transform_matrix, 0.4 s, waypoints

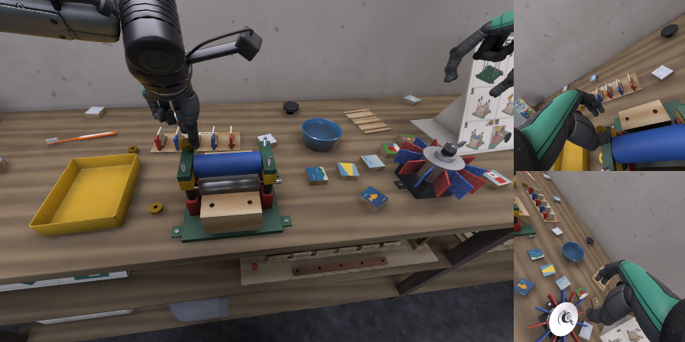R 498 -454 244, 0 0 -100, 91 42 0, 57, tips 15 11 125, 24 82 126, 6 83 126, -10 40 66, -21 40 59. L 505 70 155, 1 1 -100, -97 -26 -1, 37, tips 19 -22 124, 24 -74 125, 6 -75 125, -10 -40 66, -21 -39 60. Base. Head -7 36. Camera 161 -11 394, 70 -10 -71, -12 -99 2
right matrix: -0.421 0.907 0.003 0.498 0.907 0.421 0.003 -0.454 0.002 0.004 -1.000 0.244; gripper: 0.057; thumb: 0.015 0.011 0.125; index: 0.024 0.082 0.126; middle: 0.006 0.083 0.126; ring: -0.010 0.040 0.066; little: -0.021 0.040 0.059
left matrix: 0.259 -0.966 0.006 0.505 -0.966 -0.259 0.013 0.070 -0.011 -0.009 -1.000 0.155; gripper: 0.037; thumb: 0.019 -0.022 0.124; index: 0.024 -0.074 0.125; middle: 0.006 -0.075 0.125; ring: -0.010 -0.040 0.066; little: -0.021 -0.039 0.060
base: 0.000 0.000 0.000
head: -0.121 0.621

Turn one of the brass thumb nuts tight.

right matrix: -0.411 0.911 0.004 0.498 0.911 0.411 0.004 -0.454 0.002 0.005 -1.000 0.243; thumb: 0.015 0.010 0.125; index: 0.025 0.082 0.126; little: -0.022 0.040 0.059
left matrix: 0.261 -0.965 0.002 0.514 -0.965 -0.261 0.033 0.097 -0.032 -0.010 -0.999 0.155; gripper: 0.041; thumb: 0.014 -0.018 0.124; index: 0.024 -0.073 0.125; little: -0.021 -0.039 0.059
base: 0.001 0.001 0.001
head: -0.123 0.621
